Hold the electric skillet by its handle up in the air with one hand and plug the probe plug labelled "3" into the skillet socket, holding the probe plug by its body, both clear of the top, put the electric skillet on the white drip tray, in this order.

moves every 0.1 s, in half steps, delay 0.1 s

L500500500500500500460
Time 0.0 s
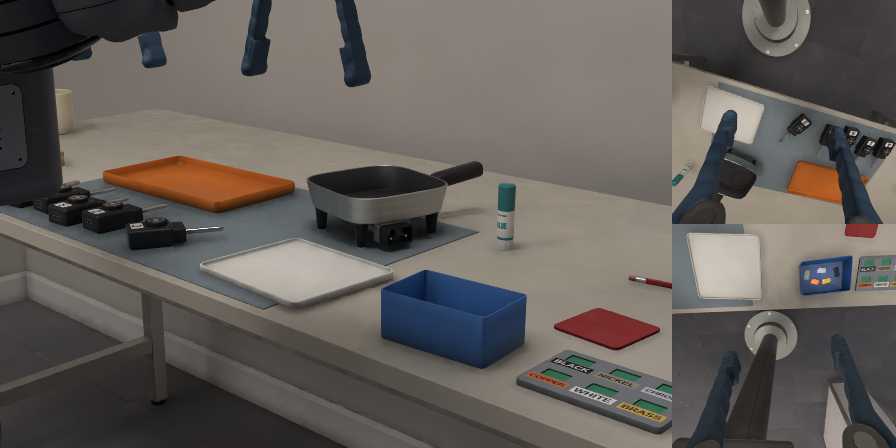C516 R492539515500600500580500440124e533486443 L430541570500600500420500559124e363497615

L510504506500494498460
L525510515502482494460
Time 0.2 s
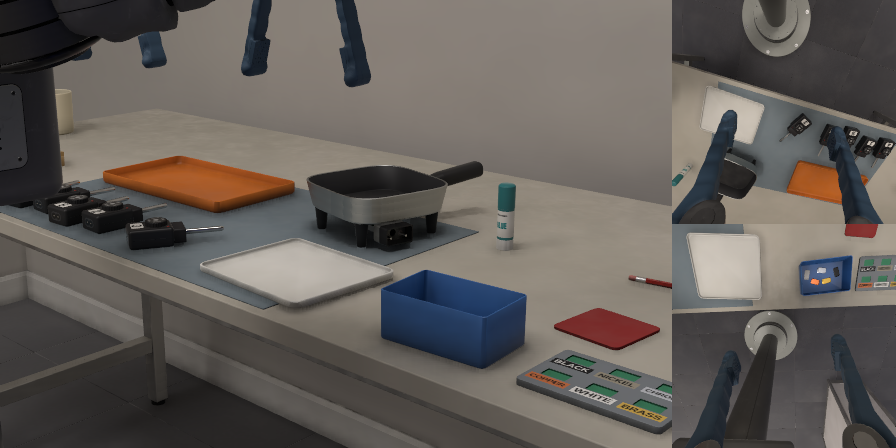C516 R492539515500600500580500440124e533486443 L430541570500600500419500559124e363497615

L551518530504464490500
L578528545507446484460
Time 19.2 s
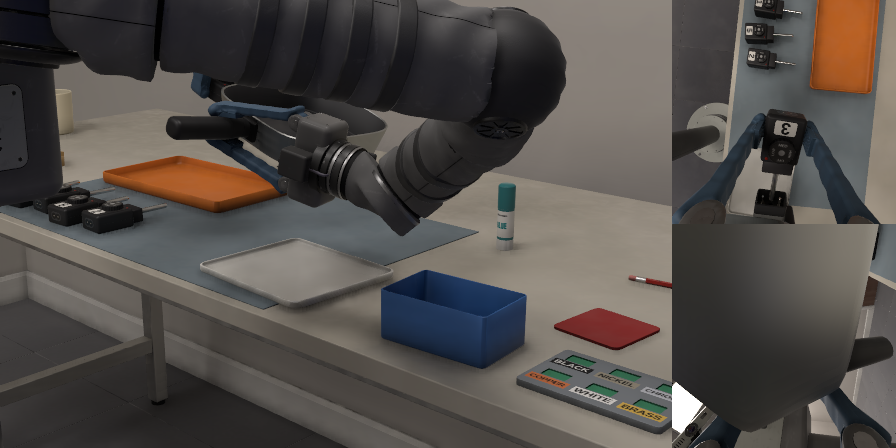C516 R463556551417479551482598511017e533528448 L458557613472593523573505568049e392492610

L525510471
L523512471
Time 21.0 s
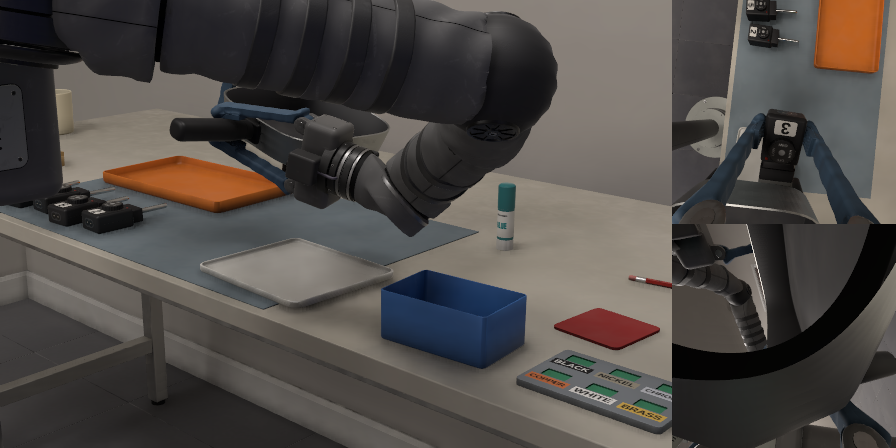C516 R464557551413477544482597515018e532529451 L468562602472593524573504569049e405495606

L519504473
R476486503508476498500
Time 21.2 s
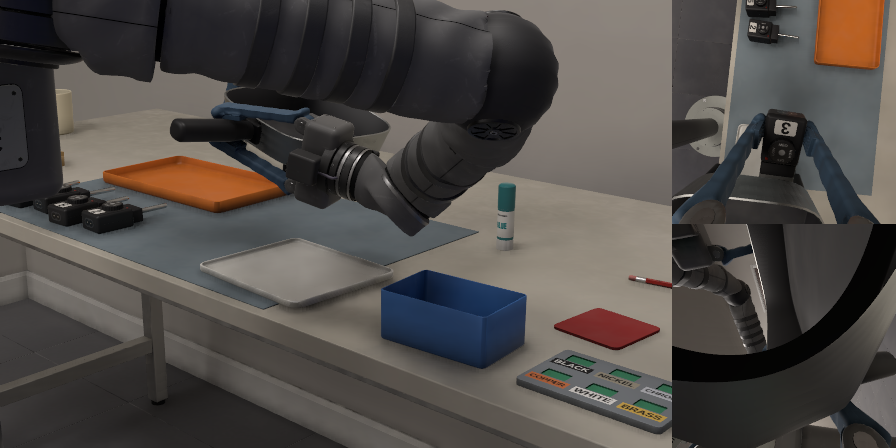C516 R464557551414478546483597515017e532529451 L470563601473593524573504568049e407496605

R478488505506480500500 L507498484
R482488505504486500500 L500494490498500500500
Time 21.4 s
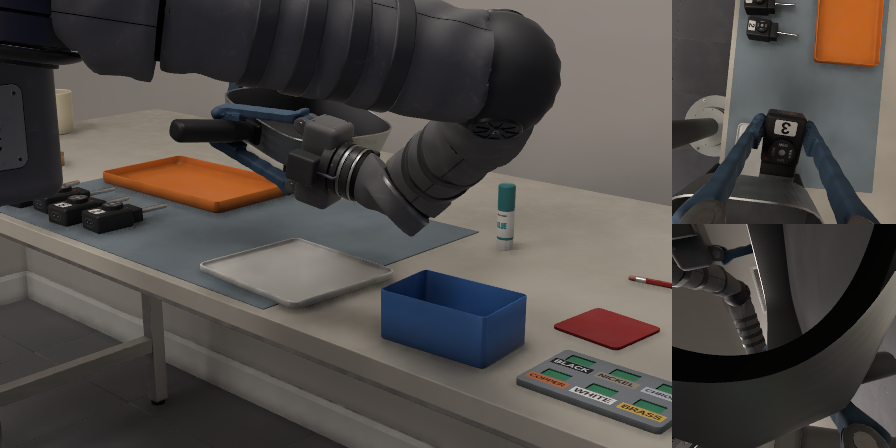C516 R464557551414478546483598514017e533529450 L470563600473593524574504568049e407496605

R486490505502494500500 L496492496
R492494506500500500500 L492492500498498500500
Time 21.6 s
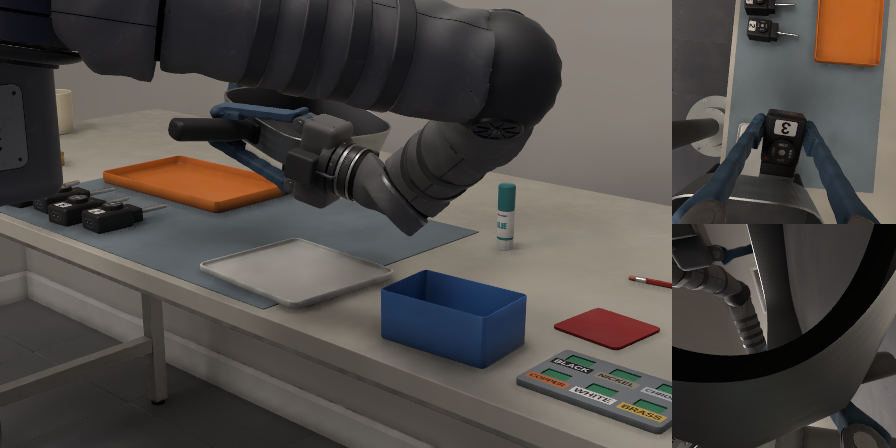C516 R463556551414478547483597514017e533528450 L470563600473593524574504567049e407496605

R496498506498504500500 L492494504
R498500502496504498500 L494494504
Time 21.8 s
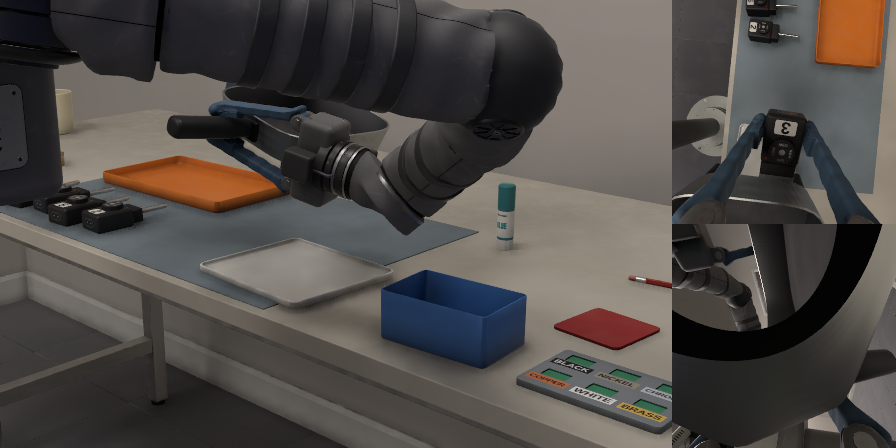C516 R463556551415478548482597514018e533528449 L469562601472593523573505568049e406496605

hold
hold
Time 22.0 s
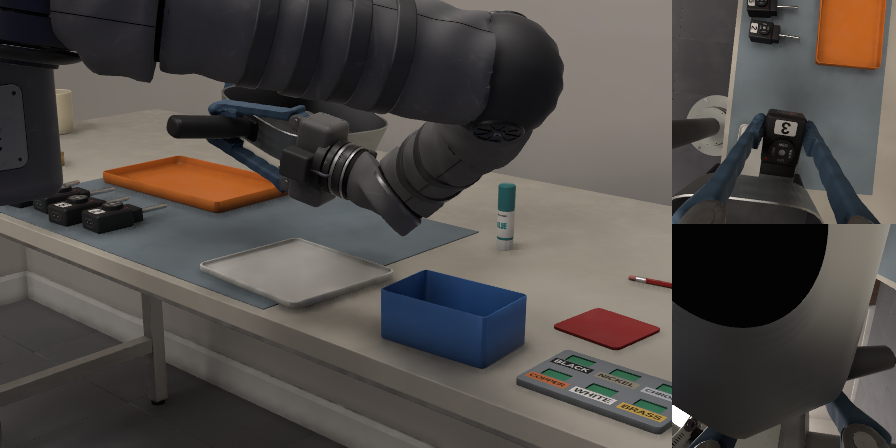C516 R463556551416478549482597513017e533529448 L469562601472593523573505568049e406496605

L500496500500500500500
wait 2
R498520502490502492500 L498520502496500496500
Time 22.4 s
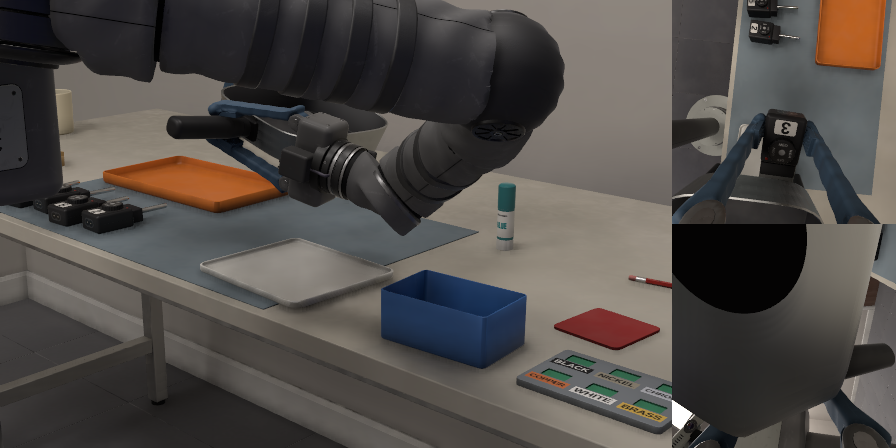C516 R463556551416478550482598513017e533529448 L469562601473593523573504568049e405496605

R494542504481504483500 L496546504492502492500
R490568508467506473500 L494578504488502488500
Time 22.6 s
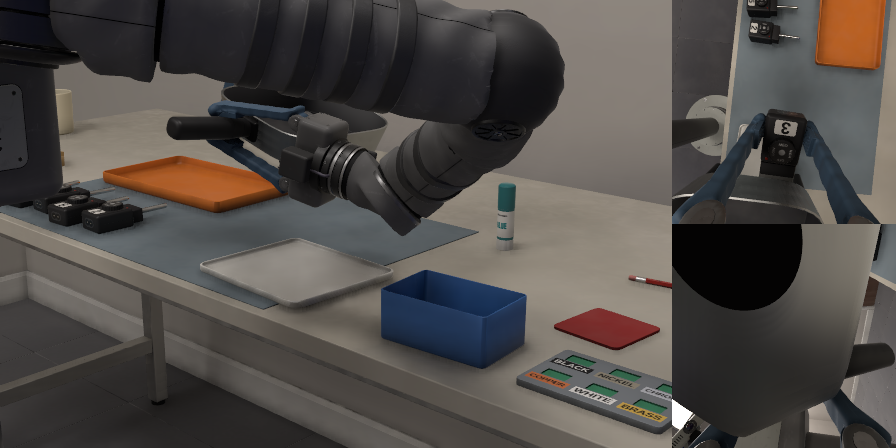C516 R463557551416479550483598512017e533528448 L469563601473594523573504568049e405496606

R490584510455508462500 L496598506485502485500
R490596510450508458500 L496612504485502483500
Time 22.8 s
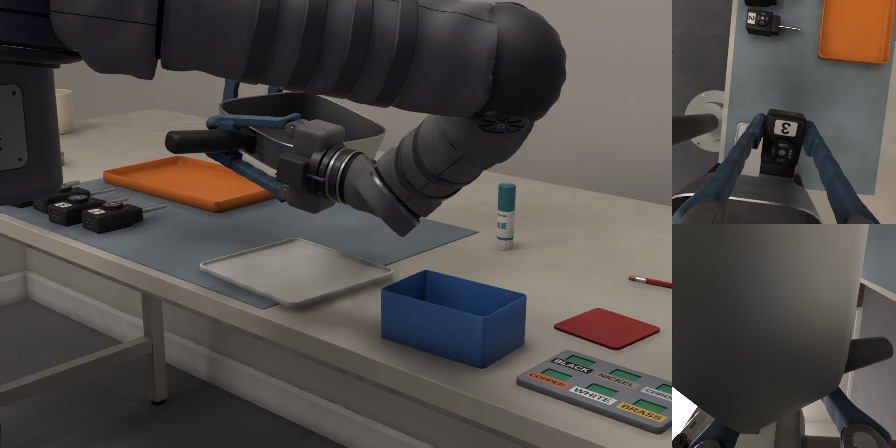C516 R462562552416488553489599505017e534526448 L468569601477595520573503568049e402502608

R492600508448510456500 L496616504485502481500
R496600506454510460500 L496612504487500481500
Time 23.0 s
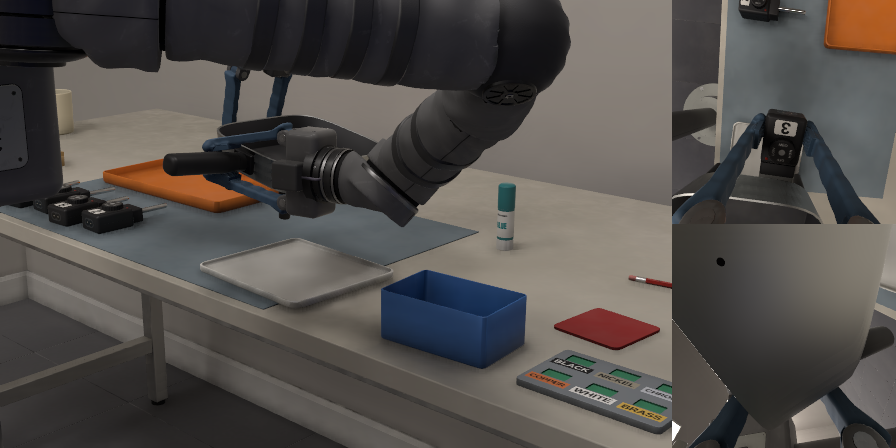C516 R461571553417506555501600490016e534520450 L468579602481597515574504567049e399510609

R498596502461510466500 L498606504489500484500
R500590500473506477500 L498596504492500488500
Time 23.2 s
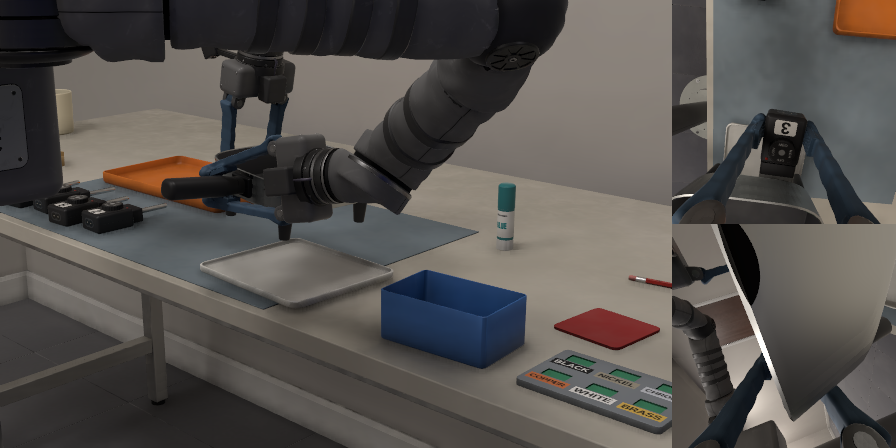C516 R460579554420523556512596476016e534514454 L467589602486598511574503567049e394518610

R498580498 L500582504
R500560498490502492500 L500560504
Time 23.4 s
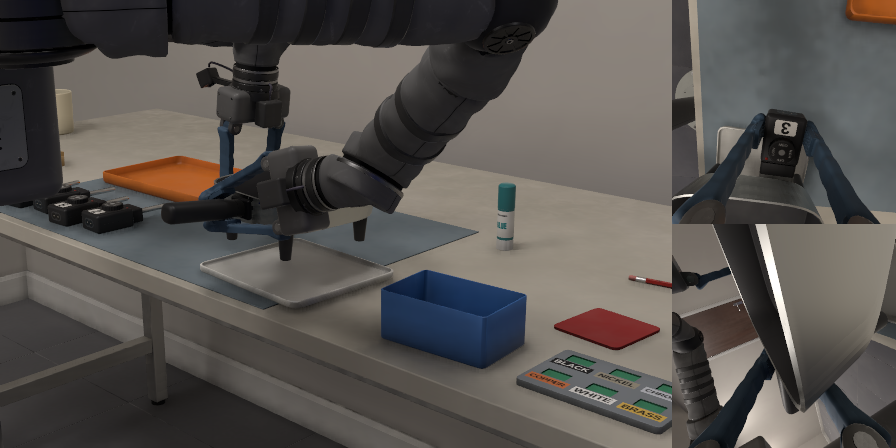C516 R460588554424534555518593468016e533513458 L467598602490599508574502567049e392525610

R500542496 L500540504
R500526496 L500524504
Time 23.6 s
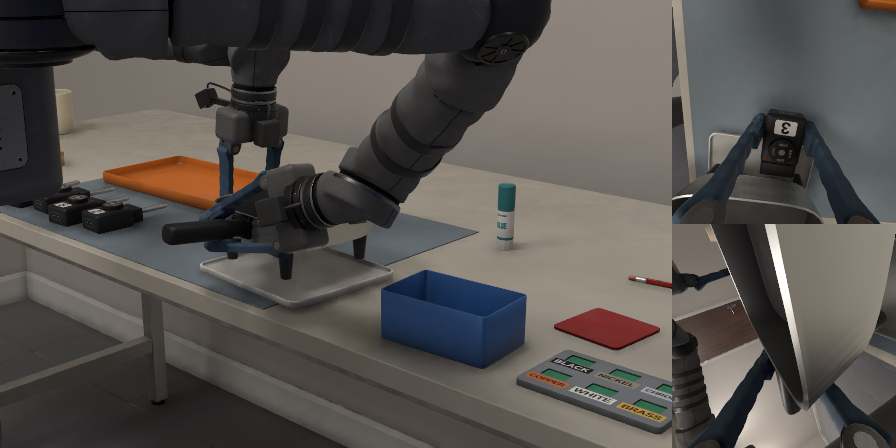C516 R460594554424536555520592467016e532516460 L467605602491599507574502567049e391528610

R500520496 L500518504
R502514498
